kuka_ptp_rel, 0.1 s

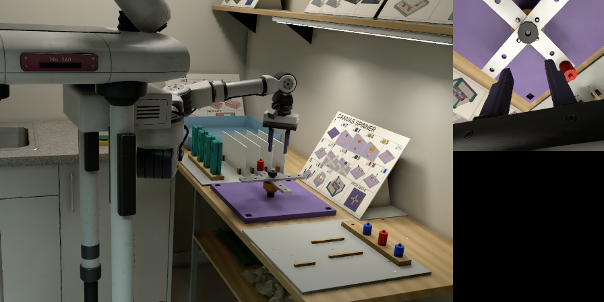R joints -66 102 83 78 80 99 117, 767 263 182, 0 1 -100, -77 64 1, 40. Torso joints 688. Base. Camera -192 -1187 644, 45 85 -27, 89 -45 6

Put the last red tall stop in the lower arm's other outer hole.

PTP_REL {A1 1.45, A2 -0.14, A3 0.21, A4 1.64, A5 -0.12, A6 -0.51, A7 -3.03}
